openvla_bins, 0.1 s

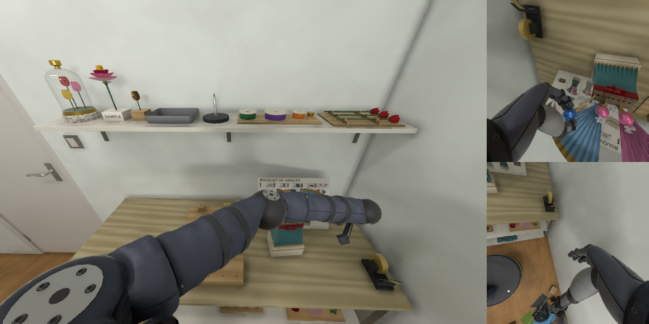R 472 379 150, -32 92 24, 69 5 72, 96, tips 15 -12 123, 21 106 124, 4 106 125, -13 107 122, -28 104 102. L 319 204 684, -48 -10 87, -63 -66 -42, 24, tips 15 -27 124, 24 -65 125, 6 -68 125, -10 -43 56, -22 -41 51. Base. Head 34 32. Camera 844, 0 -85 -52

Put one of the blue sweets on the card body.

128 128 128 128 128 128 255 128 128 128 128 128 128 128 128 128 128 128 128 128 128 128 127 128 131 128 129 127 26 128 128 128 128 128 128 128 128 128 128 128 128 128 128 128 128 128 128 128 128
